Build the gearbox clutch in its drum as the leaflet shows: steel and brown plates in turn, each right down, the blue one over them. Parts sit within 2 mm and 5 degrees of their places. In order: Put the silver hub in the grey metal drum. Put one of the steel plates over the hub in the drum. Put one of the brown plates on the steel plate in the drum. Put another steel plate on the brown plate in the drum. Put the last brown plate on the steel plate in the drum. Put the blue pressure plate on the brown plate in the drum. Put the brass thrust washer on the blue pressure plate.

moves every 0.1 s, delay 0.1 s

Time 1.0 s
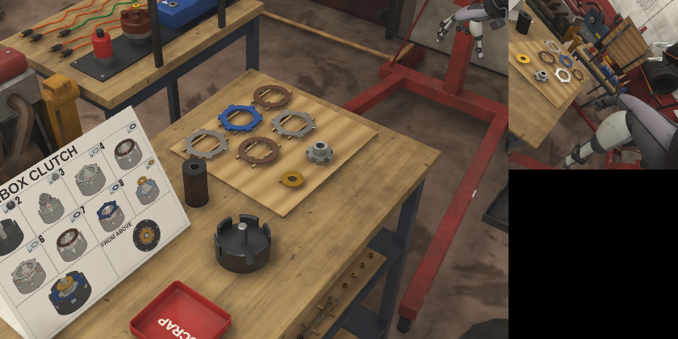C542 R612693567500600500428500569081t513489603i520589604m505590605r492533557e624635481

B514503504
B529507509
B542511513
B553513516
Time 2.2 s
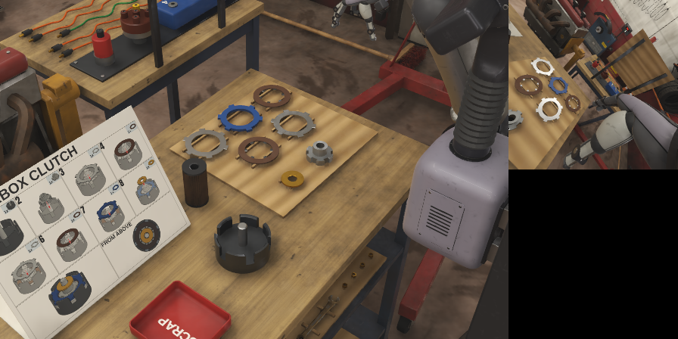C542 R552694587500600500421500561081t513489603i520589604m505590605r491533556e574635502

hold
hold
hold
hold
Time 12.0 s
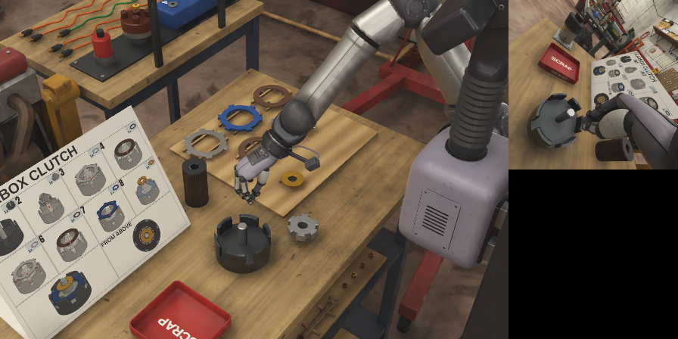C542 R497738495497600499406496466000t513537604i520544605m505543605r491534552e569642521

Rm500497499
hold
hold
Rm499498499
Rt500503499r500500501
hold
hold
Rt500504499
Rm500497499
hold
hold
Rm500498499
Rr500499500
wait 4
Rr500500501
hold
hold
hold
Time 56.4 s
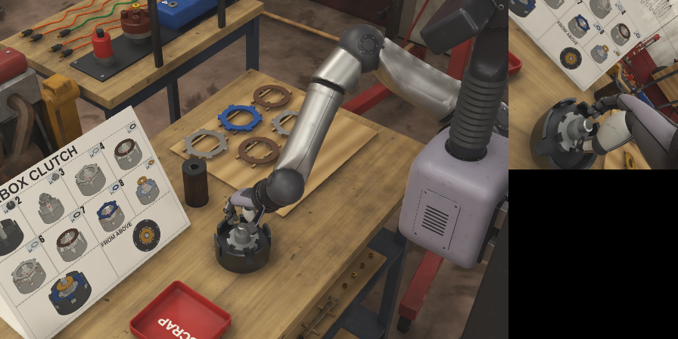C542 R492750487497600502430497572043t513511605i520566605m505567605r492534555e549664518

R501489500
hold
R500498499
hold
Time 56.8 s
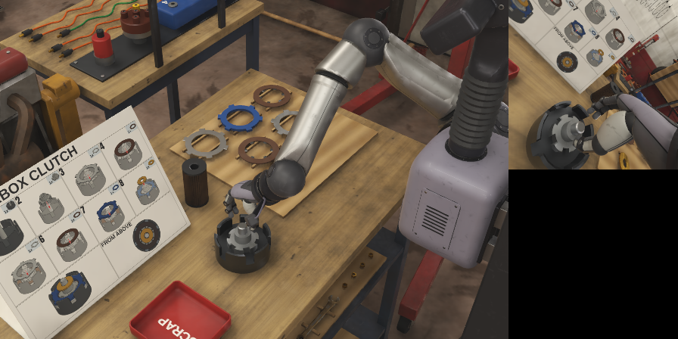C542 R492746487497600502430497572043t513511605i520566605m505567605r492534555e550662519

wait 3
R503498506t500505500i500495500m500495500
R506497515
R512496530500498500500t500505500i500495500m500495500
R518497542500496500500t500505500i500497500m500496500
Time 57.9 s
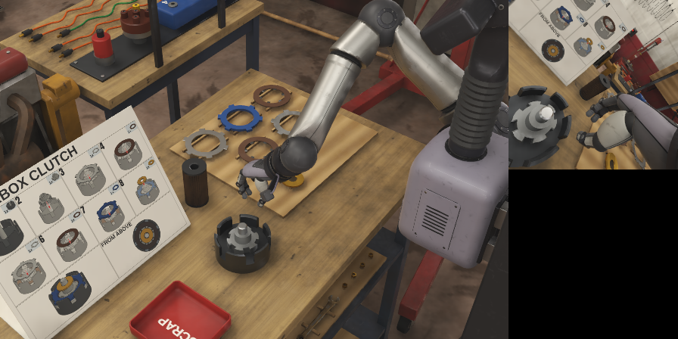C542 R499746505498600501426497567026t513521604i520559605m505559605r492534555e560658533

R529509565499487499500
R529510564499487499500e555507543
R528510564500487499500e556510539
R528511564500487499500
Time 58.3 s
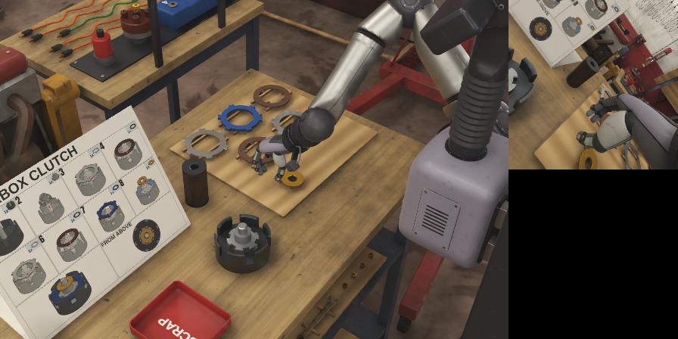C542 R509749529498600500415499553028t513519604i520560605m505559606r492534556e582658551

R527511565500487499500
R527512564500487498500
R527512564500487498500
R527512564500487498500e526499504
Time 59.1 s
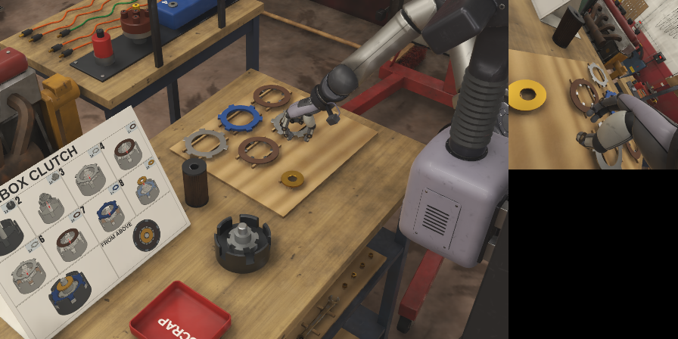C542 R528758572501600499404501527028t513519604i520560605m505559606r492534556e598658556

R521508551
R517507541500497499500
R513505529
R509504519
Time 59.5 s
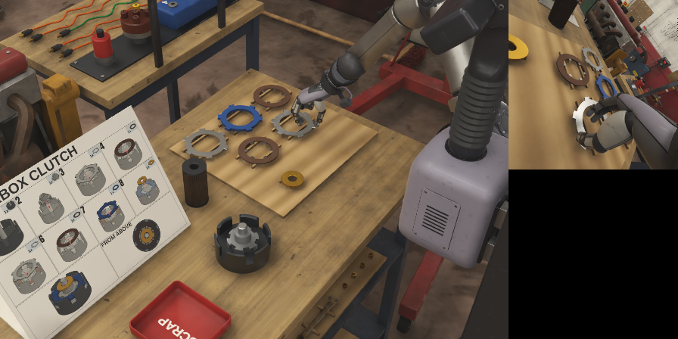C542 R534760587502600500402502521028t513519604i520560605m505559606r492534556e591658555

hold
R502500504
R500499500
hold
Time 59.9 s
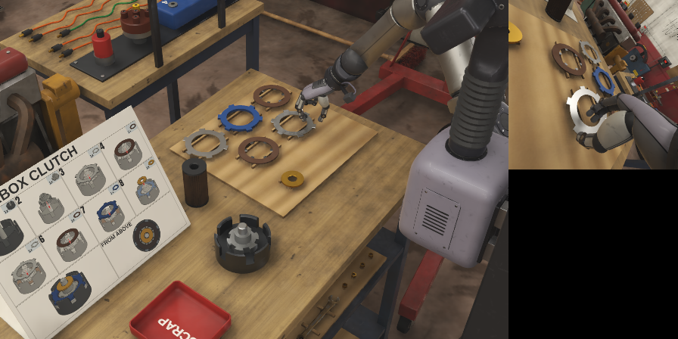C542 R536761593502600499402502521028t513519604i520560605m505559606r492534556e591660556

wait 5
R499499498
hold
hold
hold
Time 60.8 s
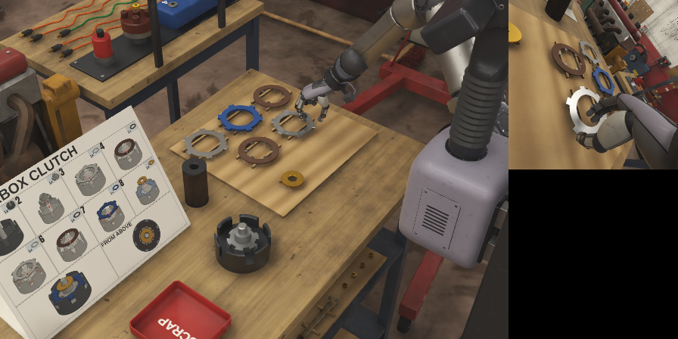C542 R536761592502600499402502521028t513519604i520560605m505559606r492534556e591660556

R500499499
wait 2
R500503499
R500507499e500506504
R500510499e501509506
R500511499e502510507
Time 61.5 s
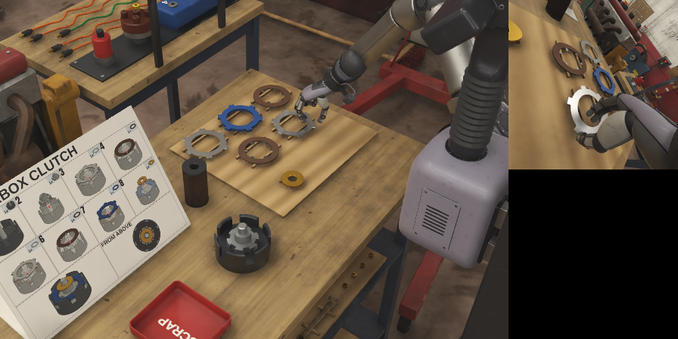C542 R536763592502600499402502521028t513519604i520560605m505559606r492534556e590661557

R500509499501499501500e503508506
R501506499e503506504
R504503498e505503503
R508501497500500500500e508500502
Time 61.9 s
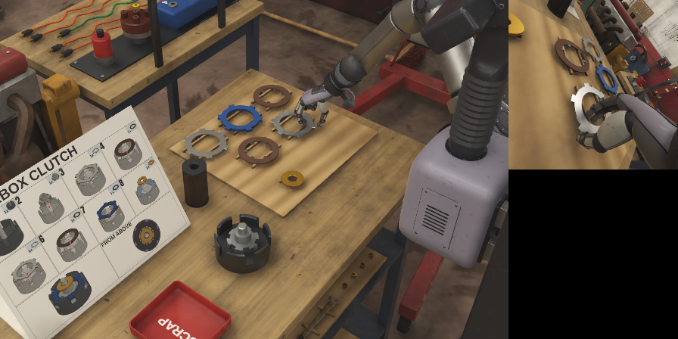C542 R536766592501600500402501520028t513519604i520560605m505559606r492534556e591663558

R511499497e511498502
R512499497
R512499496m501500499
R510500496
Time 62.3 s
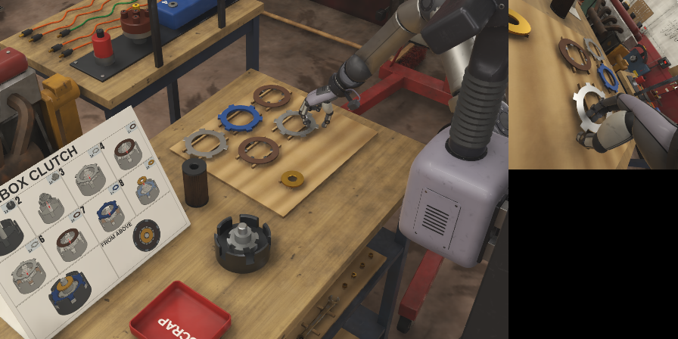C542 R540766592501600500402501521028t513519604i520560605m505560606r492534556e595663559

R506502497
R502505499
R499505500
R498503500m499499500
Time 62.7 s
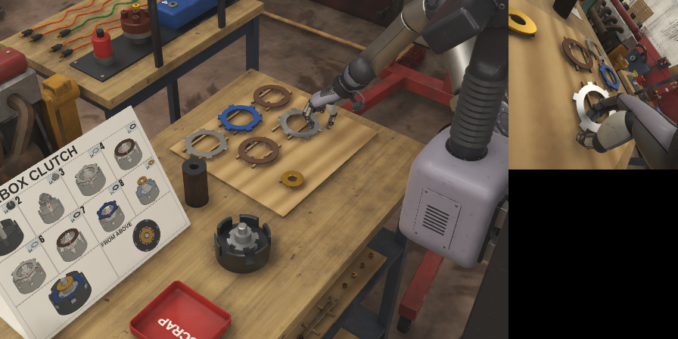C542 R541767591501600500402501521029t513519604i520560605m506560605r492534556e597663560

R498501499
hold
hold
hold
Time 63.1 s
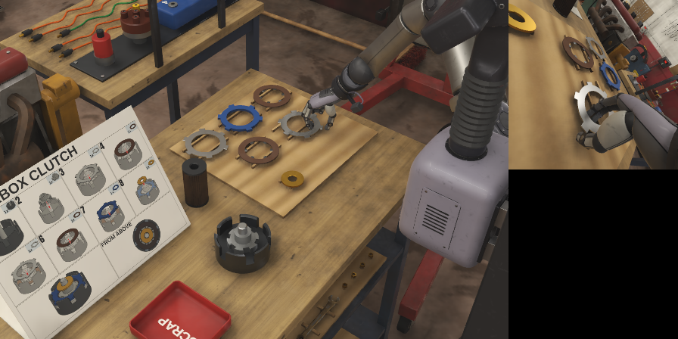C542 R540767591501600500402501521028t513519604i520560605m505559605r492534556e597664560

Rt500504500i500497500m500497500
Ri500496500m500496500
Rt500504500
Rt500504500i500496500m500496500
Rt500499500i500496500m500501500
Rt500503499i500499500m500499500r500500499
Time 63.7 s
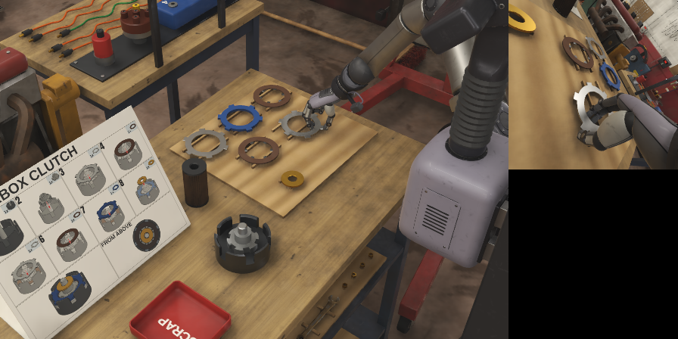C542 R540767591501600500402501521022t513522605i520556605m505556605r492534556e597664560

Rt501511497i499496499m500496498r500500498
Rt502519494i499493498m500492497r500500497
Rt502519494m500492497
R500497499t501518494i499491497m500491497r500500498
R500495499r500500498
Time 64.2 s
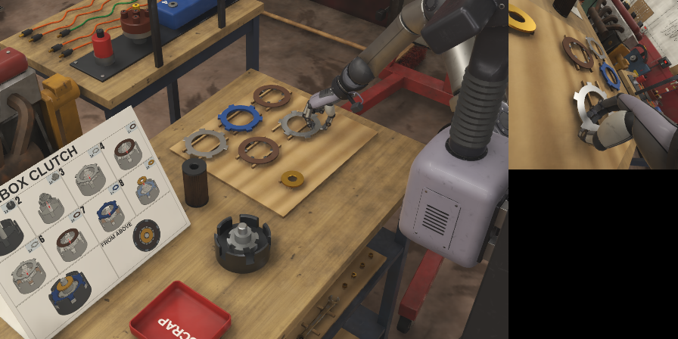C542 R540767591501600500402501521019t513524604i520556605m505555605r492534553e597664560

R500492499r500500498
R500490499r500500498
R500489499
R500490499r500500498
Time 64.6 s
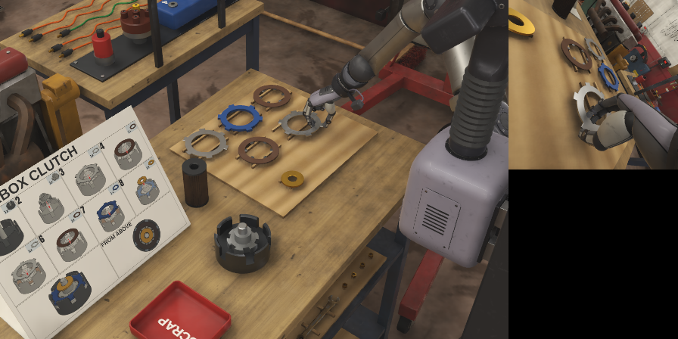C542 R541765591501600500402501521018t512525604i519555605m506556605r492534551e596662559

R500493499
hold
Rt502517494m499490496r500501498
hold
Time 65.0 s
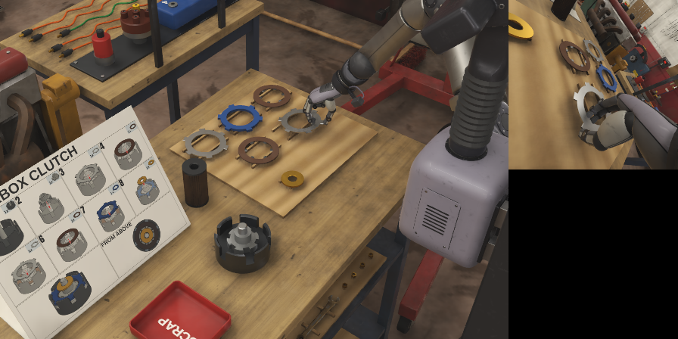C542 R541763591502600500402502521018t512525604i519555605m506556605r492534549e596661558

hold
R498496493
R495493486t502517495r500501499
R491489473
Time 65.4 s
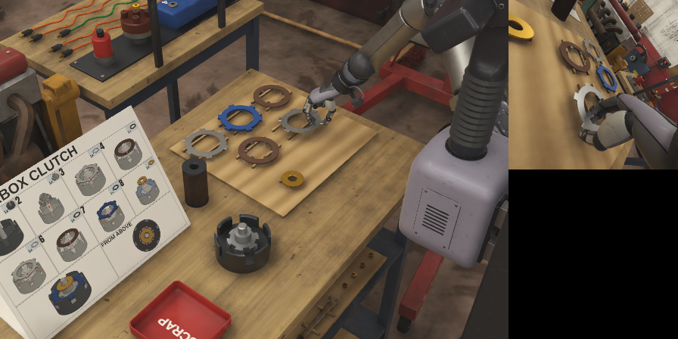C542 R540763590502600500402502521018t513525604i519556605m505555605r492535547e596660557

R487486462
R483483450
R480482441501500501500
R478481435e532509508
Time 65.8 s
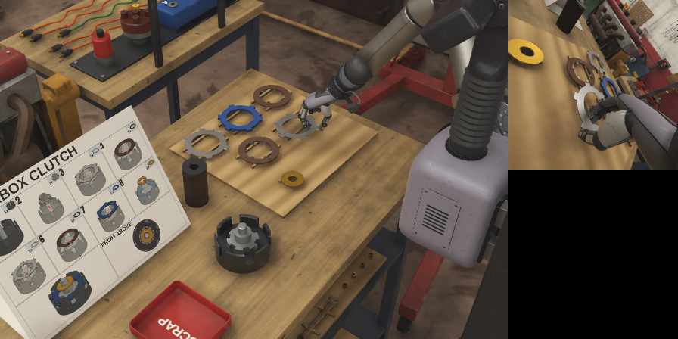C542 R536759579502600500402501521019t513525604i519556605m505555605r492536547e599657556

R478481432501500501500e526515511
R478481432501500501500
R477482431
R476483431501500501500
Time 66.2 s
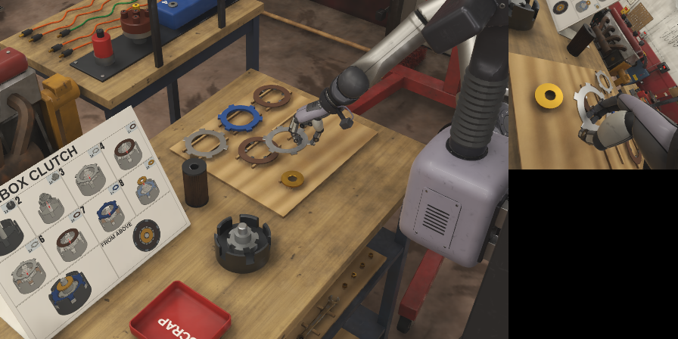C542 R528753554501600501402500521019t513525604i519556605m505555605r492536547e607661559

R476484431501500501500
R477485431501500502500e462496492
R477487431501500502500e456495487
R477488431e451494482
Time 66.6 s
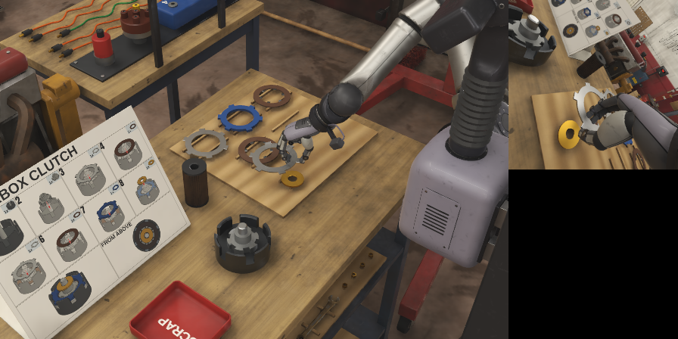C542 R520748532499600503402499521019t513525604i519556605m505555605r492536547e595659557

R477489430501500501500e446491475
R477490429e444491469
R477492429501500501500e444493463
R477495432e447497460
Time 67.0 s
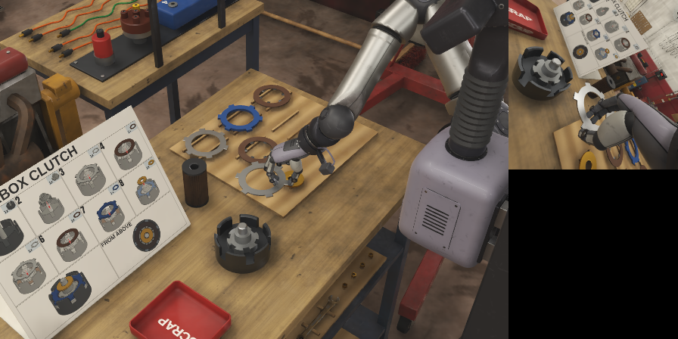C542 R512745509499600504402498522019t513525604i519556605m505555605r492536547e577656547

R478498435e451501458
R482502444e459504462
R485505453e466506468
R490505467e476507477
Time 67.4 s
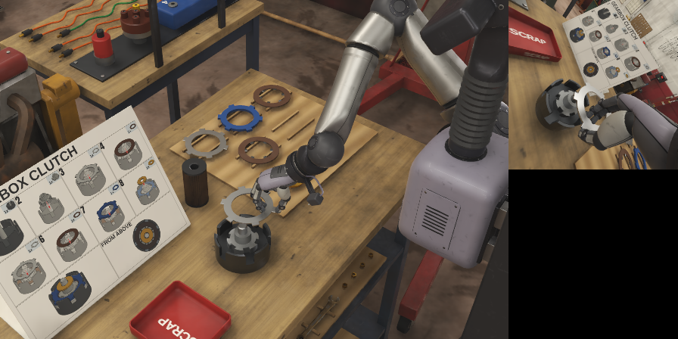C542 R506745490499600505402498522018t513525604i519556605m505555605r492536547e563657535

R493505478
hold
hold
hold
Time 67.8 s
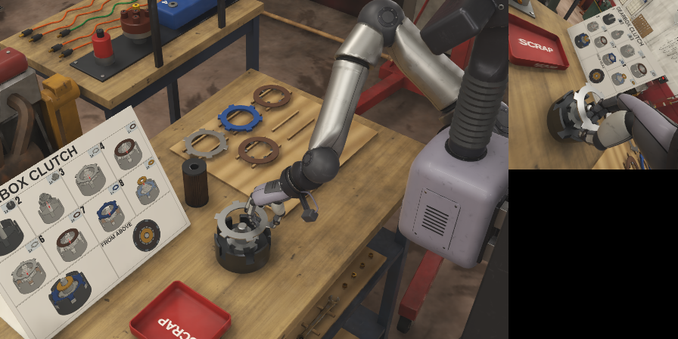C542 R504746485498600504402498522019t513525604i519556605m505555605r492536547e559658531

hold
hold
R500500499501500500500
hold
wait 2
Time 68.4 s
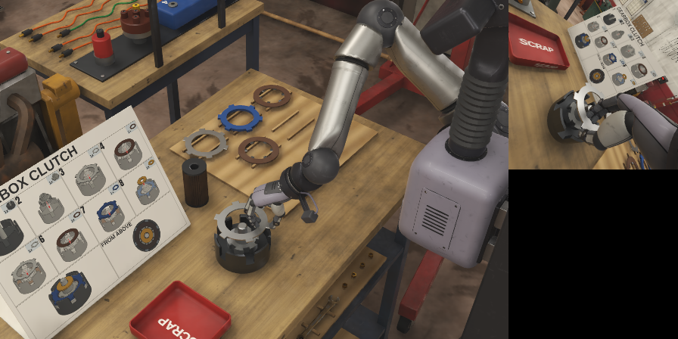C542 R504747485499600505402497522019t513525604i519556605m505555605r492536547e558658530

hold
R501499500
hold
R501504500
R500510500499499501500
R500516500
R500518500
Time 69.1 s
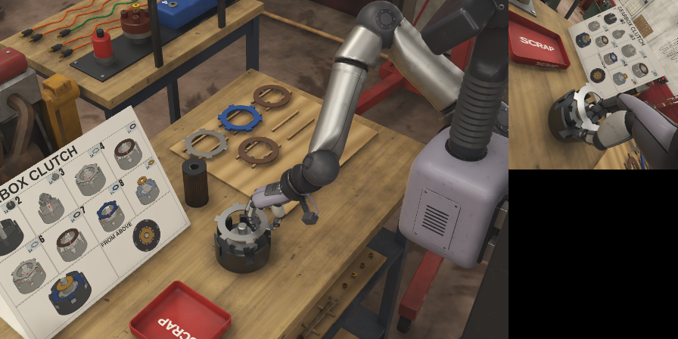C542 R504749485498600504402497521018t513525604i519556605m505555605r492536547e557660531

R500517499500500500500
R500514499
R500509499
hold
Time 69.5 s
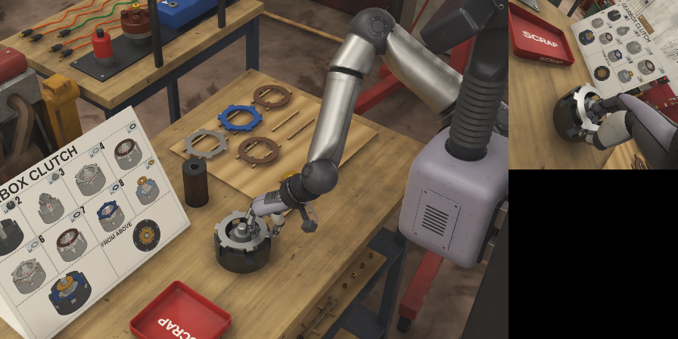C542 R504754485498600504402497521019t513525604i519556605m505555605r492536547e555662530

hold
Rt502513496i500494498m499492497
Rt501504499i500498500m500497499
Rt500499500i500501500m500501500
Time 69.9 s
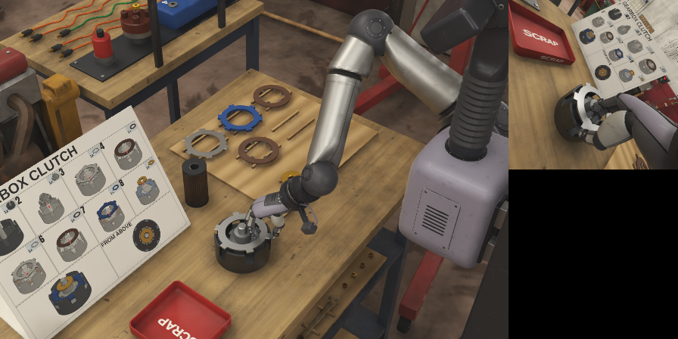C542 R504755485498600504402497521019t513524604i520556605m505555605r492536547e554663530

Rt499498500i500502500m500502500
hold
Rt500498500i500501500m500502500r500499503
Rt500498500
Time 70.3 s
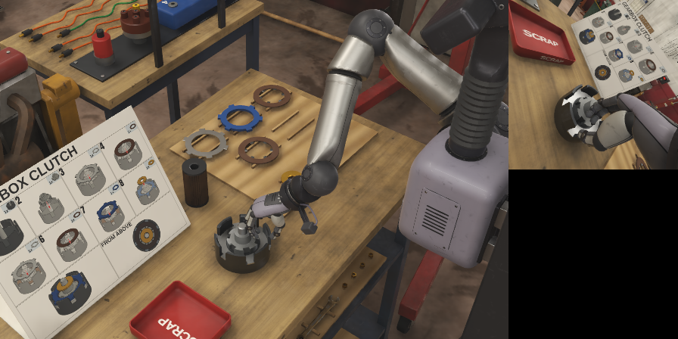C542 R504755485498600504402497521022t513522604i520558605m505557605r492536547e555663530

R501494499i500499500
R502489499
R502481499r500500501
R503478499i500501500r500499503
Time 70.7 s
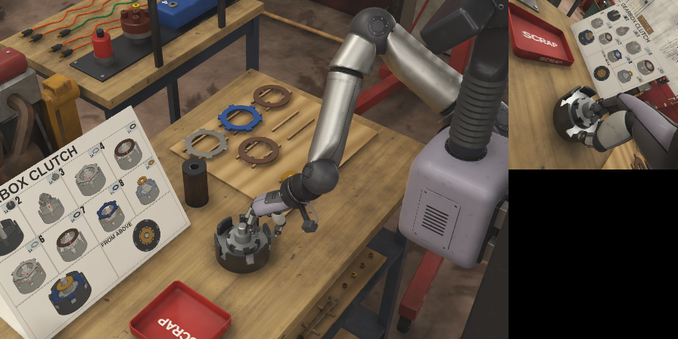C542 R504752485498600504402497521024t513521604i520557605m505558605r492535550e556661530

R502480499r500499504
R502485499r500499504
R501491499r500500503
hold
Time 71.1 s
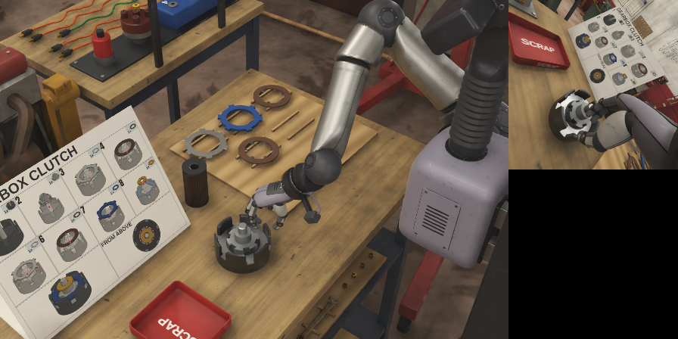C542 R505747485498600504402497521024t513521604i520558605m505558605r492534554e558658531

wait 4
R500500500
hold
hold
Rt500498501i500502501
Rt500492502i499509502m500494497
Rt500482502i497520502m499482481
Rt500475499i495525499m499480468
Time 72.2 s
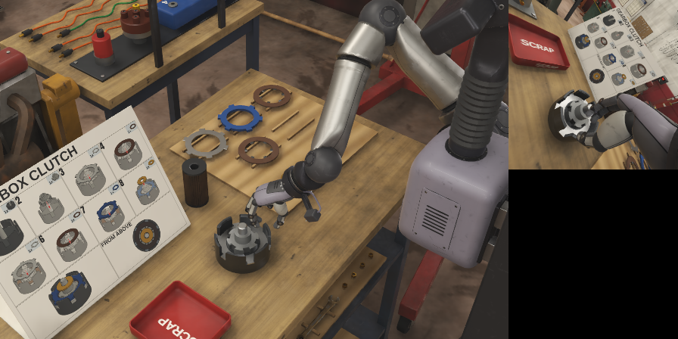C542 R505746485498600504402497521030t512517605i519563607m505555603r492534555e559657531

Rt500476497i494522496m500487466
Rm501497478
Rm501498490
Rm501499494
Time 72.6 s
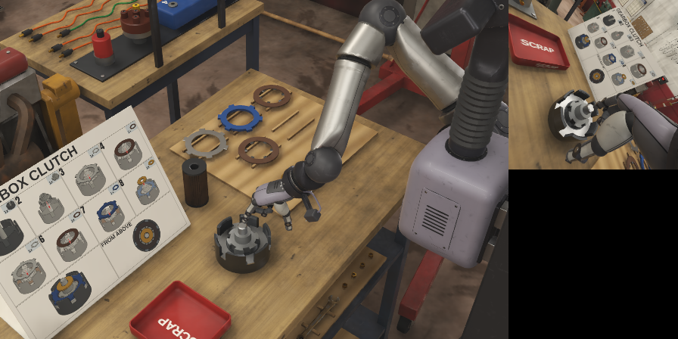C542 R505746485498600504402497521057t512493604i514587604m505538568r492534555e559657531

Rm500499496
hold
hold
hold
hold
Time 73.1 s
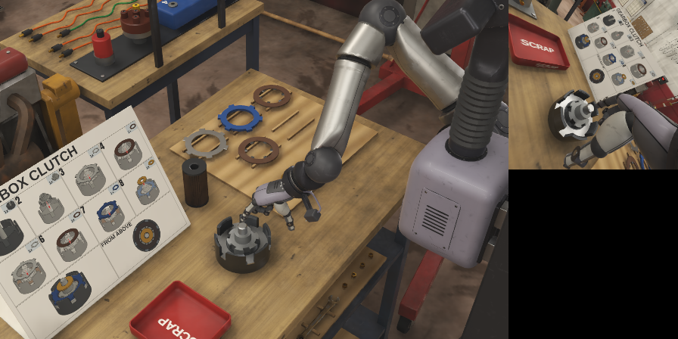C542 R505746485498600504402497521061t512490603i513589603m505537562r492534555e559657531

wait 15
R501499507t500503501i500496501
R501498516500501500500t500515502i499484502
R502497532500503500500t500517502i499482502
R503498545500506500500i500485501e523501529
R504500558499509501500t500510500i500489500e529503534
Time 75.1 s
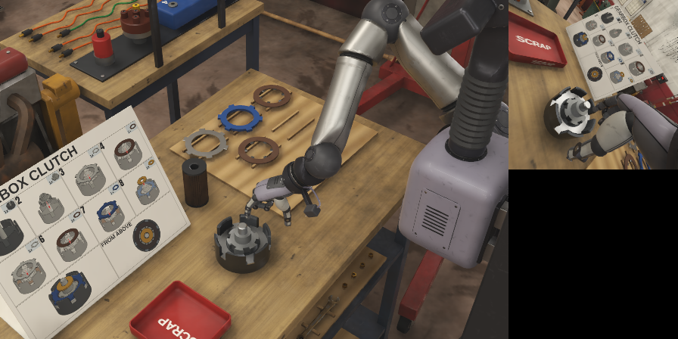C542 R505746491498600504403497523040t512503605i512574606m505537562r492534555e563657536

R505503565499511501500t500509500i500489500e532506536
R505506570499512501500t500510500i500489500
R505508571499513501500t500509500i500494500
R505510571499513501500t500509500i500494500
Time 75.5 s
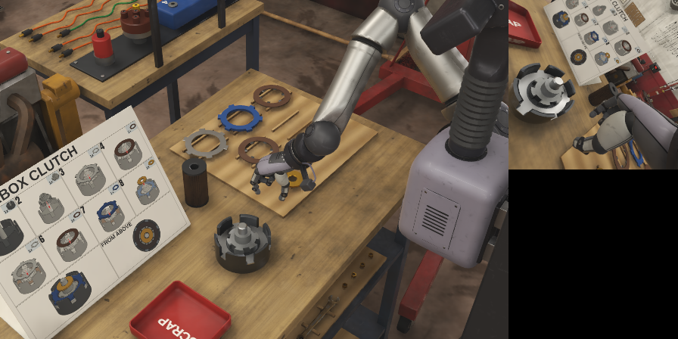C542 R506746509498600503405497533025t512512605i512563606m505536562r492534555e571658545

R505511570500514501500t501502499i501493499
R506514570500513501500t501512497i502483496m500500498r500500499
R505516569500513501500t500504499i500496499m500501500r500500501e523517521
R505518566500511501500t501513497i501491497m500500499r500500499e522519520
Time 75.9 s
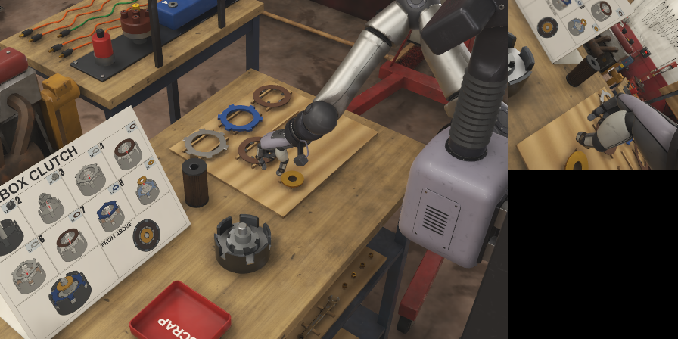C542 R508751536497600503412496548008t513523604i514550604m505536561r492534555e583663555

R505520561500509501500t500498501i499508502m500500501r500500501e518521518
R505521552500506500500
R504520541500504500500t499494502
R503517528
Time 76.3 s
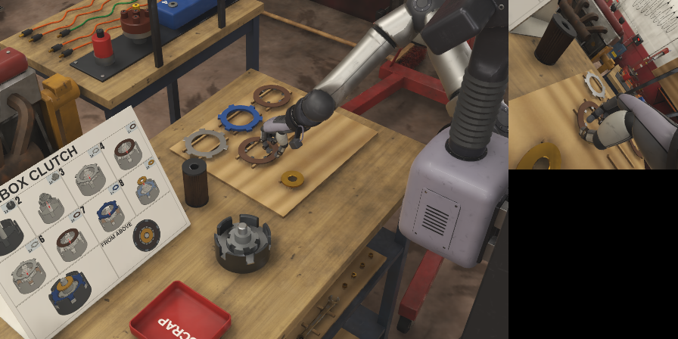C542 R510757555496600502418496556009t513524604i513554605m505537562r492534555e588669560

R502512517
R502507508
hold
hold
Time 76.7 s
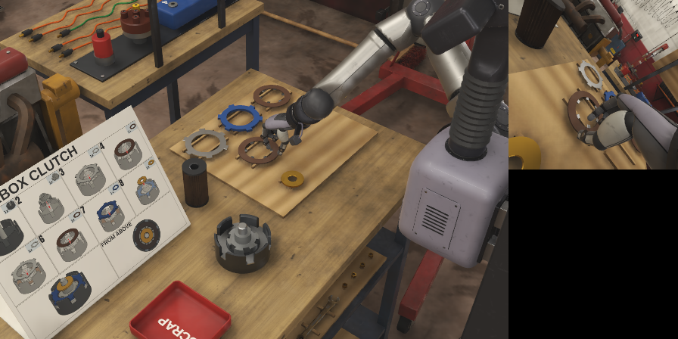C542 R511762562496600502418496557012t513522605i513556605m505537562r492534556e589671561

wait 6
R499499498
hold
hold
hold
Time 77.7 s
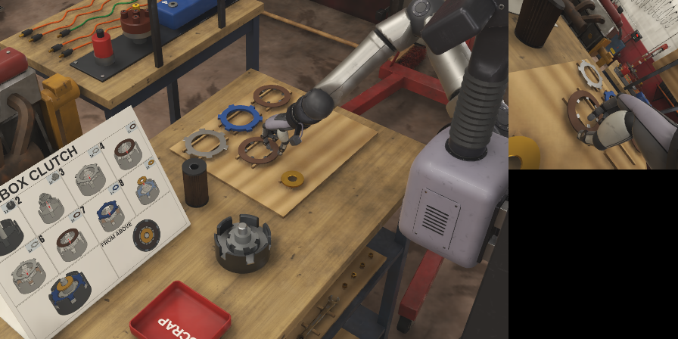C542 R510762562496600502418496557012t513522605i513556605m505537562r492534556e588671561

R499502498
R499506498
R498510497
R499511498
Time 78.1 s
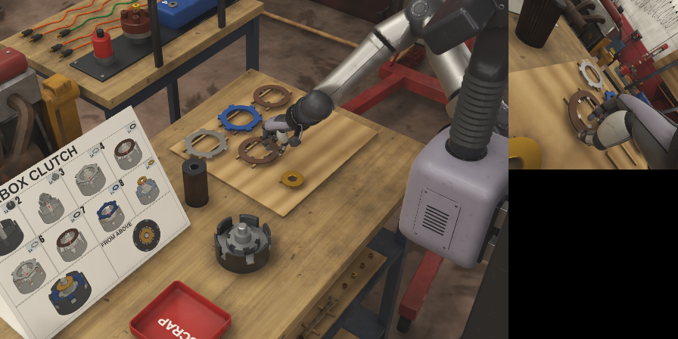C542 R510763561496600502418496557012t513522605i513556605m505537562r492534556e587672561

R499508498
R500506499
R503502497
R506500495
